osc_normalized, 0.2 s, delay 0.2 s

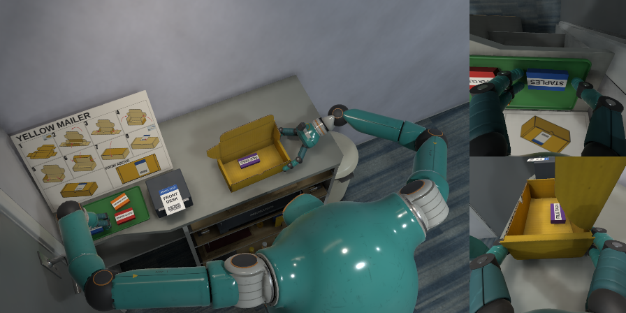R 445 -62 881, 0 92 -40, 100 1 1, 104, tips 0 -61 146, 12 60 147, -12 60 147. L 444 597 874, 18 0 -98, 4 100 0, 76, tips 0 47 146, 12 -46 147, -12 -46 147. Base. Camera -247 338 2332, 45 -16 -88, -39 -92 -4

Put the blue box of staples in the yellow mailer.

[0.000, 0.000, 0.000, 0.000, 0.000, 0.000, -0.41, 0.000, 0.000, 0.000, 0.000, 0.000, 0.000, 0.000, 0.000, 0.000, 0.000, 0.000, 0.000, 0.000, 0.000, 0.000, -0.03, 0.000, -0.009, 0.000, 0.000, 0.012, -0.003, 0.000, 0.013, 0.000, 0.000, 0.000, 0.000]
